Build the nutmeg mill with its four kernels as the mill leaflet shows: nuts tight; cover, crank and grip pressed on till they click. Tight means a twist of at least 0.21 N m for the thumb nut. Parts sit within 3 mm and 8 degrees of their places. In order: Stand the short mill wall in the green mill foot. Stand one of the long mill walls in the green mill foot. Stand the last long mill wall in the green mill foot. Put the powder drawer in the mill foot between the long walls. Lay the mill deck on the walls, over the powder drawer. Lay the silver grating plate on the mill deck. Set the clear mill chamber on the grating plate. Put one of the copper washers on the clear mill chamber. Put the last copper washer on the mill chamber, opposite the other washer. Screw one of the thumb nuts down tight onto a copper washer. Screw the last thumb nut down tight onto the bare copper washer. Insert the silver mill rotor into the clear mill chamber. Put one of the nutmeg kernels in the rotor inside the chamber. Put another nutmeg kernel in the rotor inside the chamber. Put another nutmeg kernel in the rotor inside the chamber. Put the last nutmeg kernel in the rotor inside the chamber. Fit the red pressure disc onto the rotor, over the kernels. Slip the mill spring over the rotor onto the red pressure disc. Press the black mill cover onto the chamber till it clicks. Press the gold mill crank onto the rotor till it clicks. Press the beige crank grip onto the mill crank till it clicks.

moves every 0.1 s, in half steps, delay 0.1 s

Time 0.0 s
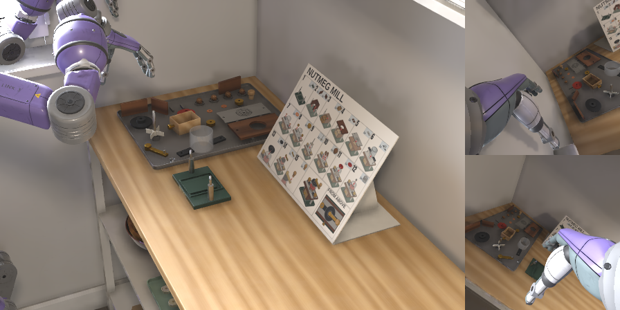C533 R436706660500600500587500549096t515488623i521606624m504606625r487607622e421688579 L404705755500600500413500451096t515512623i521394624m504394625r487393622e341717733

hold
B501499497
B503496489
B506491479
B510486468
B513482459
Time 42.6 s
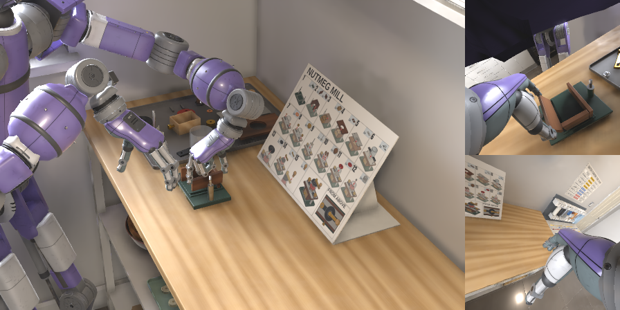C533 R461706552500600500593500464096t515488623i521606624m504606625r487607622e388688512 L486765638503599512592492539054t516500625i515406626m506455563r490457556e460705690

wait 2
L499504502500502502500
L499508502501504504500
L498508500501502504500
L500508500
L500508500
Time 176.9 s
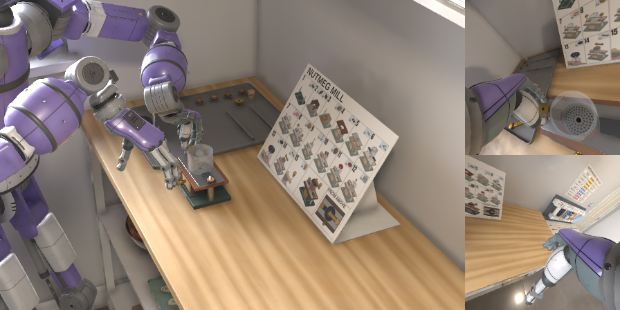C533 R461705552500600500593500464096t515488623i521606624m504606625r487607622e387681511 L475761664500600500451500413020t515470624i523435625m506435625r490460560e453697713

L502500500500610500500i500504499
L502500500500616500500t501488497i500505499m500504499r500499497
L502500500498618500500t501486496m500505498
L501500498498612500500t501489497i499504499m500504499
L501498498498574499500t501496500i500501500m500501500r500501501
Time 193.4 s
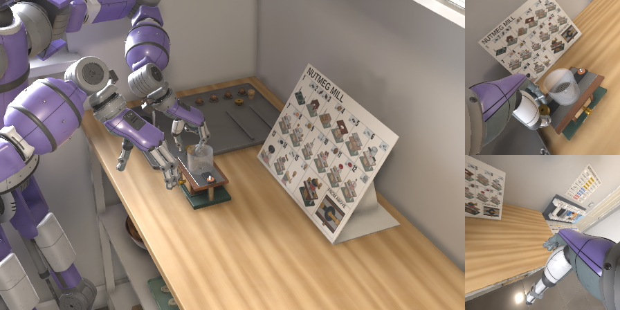C533 R461705552500600500593500464096t515488623i521606624m504606625r487607622e387681510 L475761664500600499404500471025t515473624i523433625m506433625r490458558e444686728

L498500500502388500500i500501500m500501500
L498500500502390500500t501492498i500503499m500503499r500500504e546538425
L498500500502412501500t502487497i500505499m500505498r500499498
L498500500502440501500t502487497i499505499m500507498r500500497
Lt501488497i499505499m500508497r500500497
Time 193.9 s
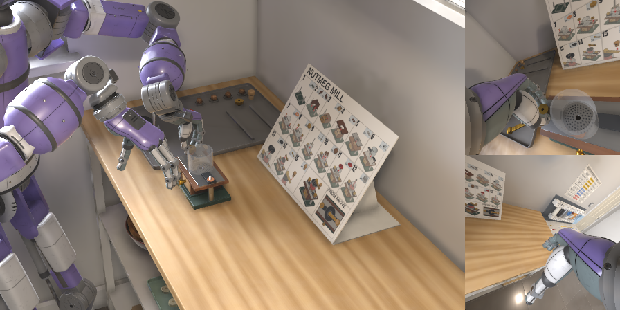C533 R461705552500600500593500464096t515488623i521606624m504606625r487607622e386681511 L475761664500600499454500411020t515470624i524436625m506434625r490459564e453694714

L498502500500508500500t500491498r500500497
L498502500500558500500t500490497
L498500500500596500500t500489497i499506499r500499497e474466556
L500500500502612500500
L500500500502616500500r500499497
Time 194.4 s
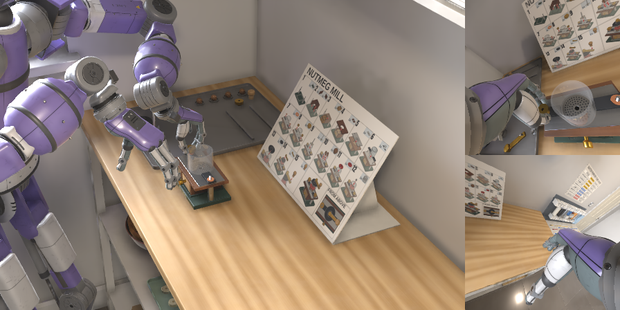C533 R461705552500600500593500464096t515488623i521606624m504606625r487607622e387681511 L475761664500600500416500446019t516470624i523437625m506435625r490459559e449690722

L500500502500618500500
L500500502500612500500t500491498i500503499m500505499
L500500502500578498500t500496499i500501500m500501500r500500501
Lt499500500i500499500m500499500
L502502500498470500500t499501500i500498500m500498500
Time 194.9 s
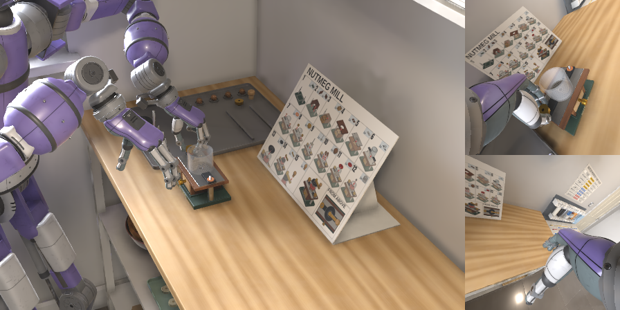C533 R461705552500600500593500464096t515488623i521606624m504606625r487607622e387681511 L475761664500600501402500520020t516471624i523437625m506435625r490458557e435682736

L502502500498418500500t499501500i500498500m500497500e556528451
L500500500500394500500t500501500i500497500m500497500
L500498500502390500500t500499500i501500500m500500501r500502508
L500500498502386500500t500492498i500503499m500503499r500502507e562544417
L500500498502392500500t501487497i499506499m500506498r500500503
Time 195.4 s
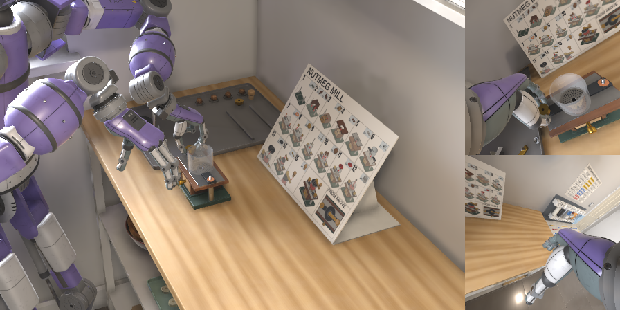C533 R461705552500600500593500464096t515488623i521606624m504606625r487607622e386681511 L475761664500600499424499435023t515471624i524435625m506433625r490460564e450691720

L500500500502412500500t501485496i499507498m500507497r500500497
L500500500502436500500r500500497
L498500500500474500500r500500497
L498500500500510502500r500500497e503490503
L500500500500558502500t502488497
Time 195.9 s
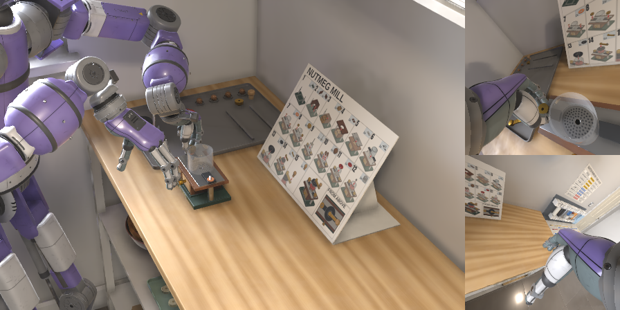C533 R461705552500600500593500464096t515488623i521606624m504606625r487607622e386681511 L475761664500600500458500409019t515469624i524436625m507433625r490460560e454695712

L500500500502598500500r500499497
L500498502500614498500
L500500502500616500500
L500500500500616500500t500487496m500505499r500499499
L500498500500610498500t499490497i499504499m500504499
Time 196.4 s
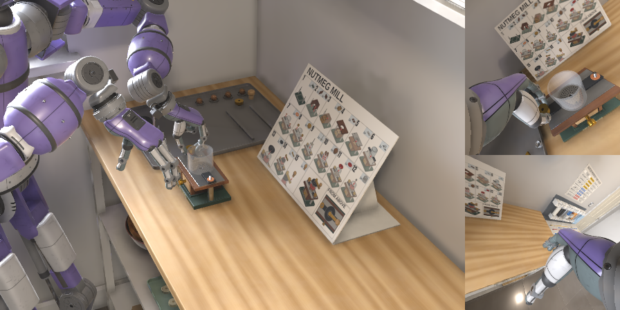C533 R461705552500600500593500464096t515488623i521606624m504606625r487607622e386681511 L474761664499600501401499487019t517469624i524437625m506434624r490458557e441685731

L502498500498578499500t500497499i500501500m500501500
L502500500498532499500t500501500i500499500m500499500r500501501
L502500500498468500500t500501500i500499500e522506482
L502500500498416500500t500501500i500498500m500498500
L502500500500394500500t500501500i500498500m500498500
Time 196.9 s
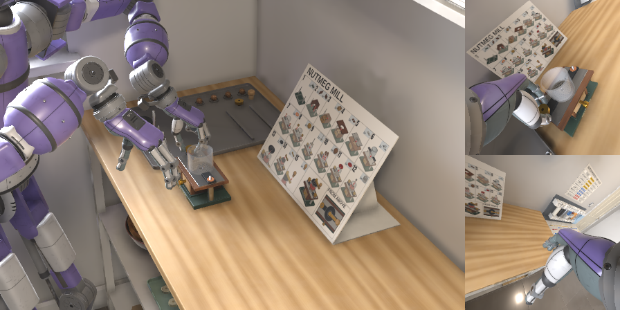C533 R461705552500600500593500464096t515488623i521606624m504606625r487607622e386681511 L475761664500600499400500492024t516472624i524435625m506433625r490459557e440684732

L500500500500388500500t499499500i500501500m500502500r500501509
L500500500502386500500t499499500i500503500m500504500e562542417
L500500500502390500500m500504500
L500500498502410501500t500497499i500499500m500501500
L498500499502440501500t501492498i499501499m500503498r500500499
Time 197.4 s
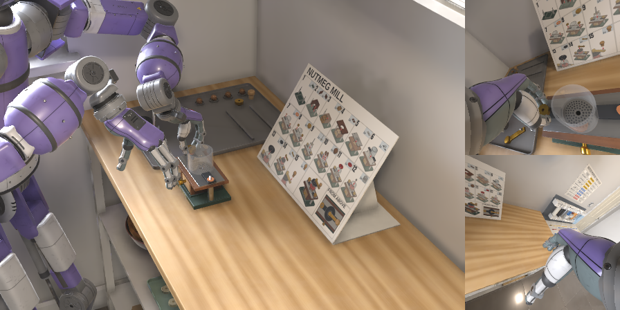C533 R461705552500600500593500464096t515488623i521606624m504606625r487607622e386681511 L475761664500600499450500413023t515473624i524435625m507434626r490460566e453694714

Lt502487497i499505499m499505498r500500497
L500500500500510500500i499506499
L500500500500558500500r500500497e491476529
L500500500500596500500i499507498r500500497
L502500500500612500500t501491498i499506499r500500497
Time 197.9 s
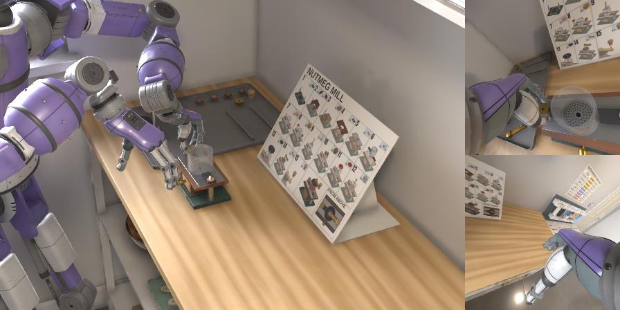C533 R461705552500600500593500464096t515488623i521606624m504606625r487607622e387681511 L475761664500600500428500430020t515470624i524435625m505435625r490460562e451692718

L502500500500614500500t501489497i499507498r500500497
L502500500500616500500t501487496m501504498r500499497
L500500500500608500500t501486496r500499497
L500498500498570499500
L501498498498524499500m500504499r500499498
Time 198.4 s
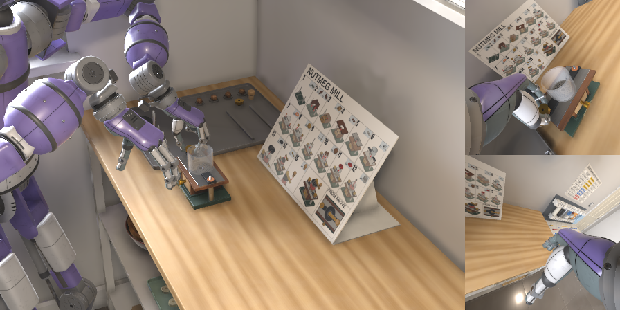C533 R461705552500600500593500464096t515488623i521606624m504606625r487607622e386681511 L474761665500600501401500516020t515471624i524436625m506435624r490459557e435682736

Lt501488497i499506498m500503499
Lt501490498i499505499r500499499
L502500500498500500500t501492498i500504499m500502499
L502500500498508500500t501497500i500501500m500501500
L501500498500506500500t500500499i500499500m500499500r500501500
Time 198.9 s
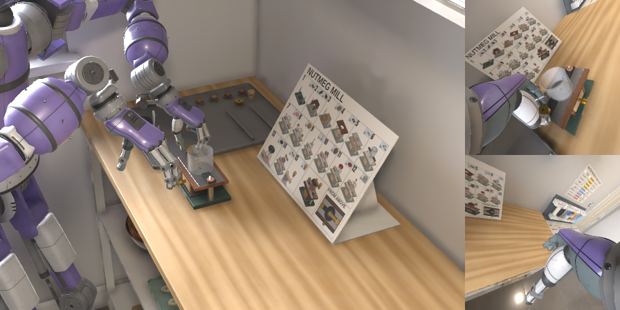C533 R461705552500600500593500464096t515488623i521606624m504606625r487607622e387681511 L475761665500600500402500520021t514472624i524436625m506435625r490458556e434681737

L501500498500464500500t500501500i500498500m500498500e529510476
L501502498500416500500t500501500i500498500m500498500
L502500500500392500500t500501500i500498500m500498500
L500502500500386502500t501499500i500502500m500502500r500501510
L499500502500388502500i500504500m500504500e561540419
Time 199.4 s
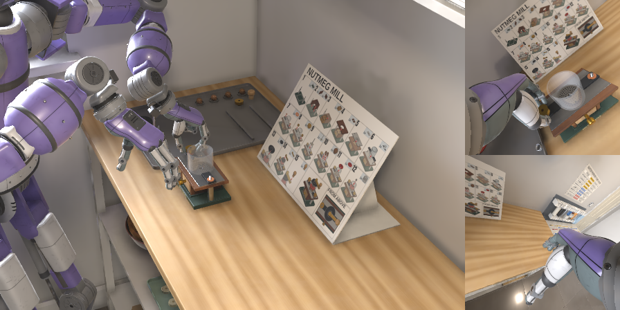C533 R461705552500600500593500464096t515488623i521606624m504606625r487607622e386681511 L475761664500600499412500453026t514474624i524434625m506433625r490459558e447689724

L498500500502390500500
L498500500504410499500t501495499i500500499m500501500
L498500499502440501500t501489497i499502499m500503498r500500498
Lt501486496i499504498m500506497r500500497
L498500500502510501500i499505499r500500497
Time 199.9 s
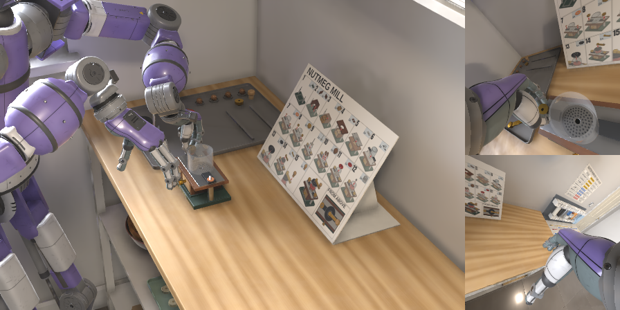C533 R461705552500600500593500464096t515488623i521606624m504606625r487607622e387681511 L475761664501600500461500408020t515469624i523436625m507433625r490460564e454696712

L499500502502556500500i499506498m499508497r500500497e488476528
L499500502500594500500r500500497
L499500502500612500500r500500497
L499500502500618500500t499489497i500505499m500506498r500499497
L500498500500618500500
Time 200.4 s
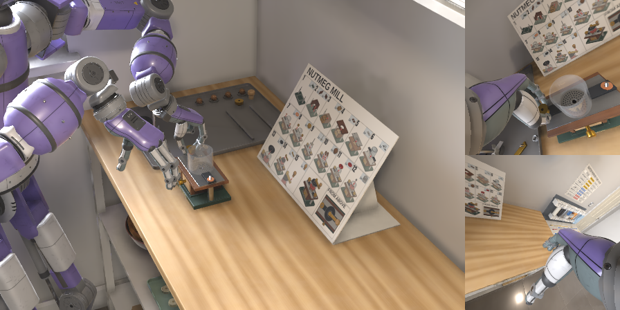C533 R461705552500600500593500464096t515488623i521606624m504606625r487607622e386681511 L475761664500600500406500465019t517470624i523437624m506435625r490459559e445687726

L500498500500612500500t498491498i500504500m500504499
L500498502500578498500t500497499i499501499m500501499r500501501
Lt501500500i499499500m500499500
L502500501498470500500t500501500i500498500m500499500
L502500501498418500500t500501500i500498500m500498500e556526451
